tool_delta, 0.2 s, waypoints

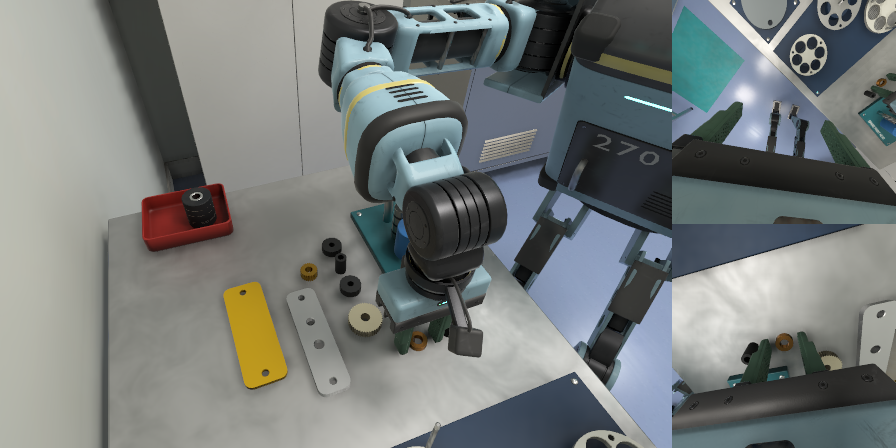R 107 476 278, 0 100 -1, -94 0 -35, 38. L 366 275 159, 0 100 0, -78 0 63, 110. Base. Camera 491, 0 71 71, 100 -1 0

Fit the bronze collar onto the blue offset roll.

R500500500500500500462 B500500500
